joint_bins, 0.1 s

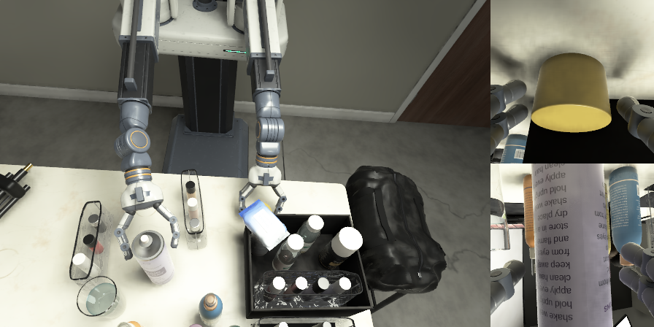R joints -6 77 153 49 -15 -143, 822 -47 959, 88 28 -38, -30 95 0, 82, tips 0 -50 146, 12 50 147, -12 50 147. L joints 6 73 74 6 -38 -100, 662 220 838, 58 0 -82, 0 100 0, 78, tips 0 48 146, 12 -47 147, -12 -47 147. Torso joints 672. Camera 1045 107 1642, -56 7 -82, -1 100 9

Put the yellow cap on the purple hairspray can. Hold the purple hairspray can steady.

128 128 128 128 128 128 157 128 129 128 128 127 128 128 127 128 128 128 128 128 128 128 146 128 128 128 128 129 128 128 129 128 128
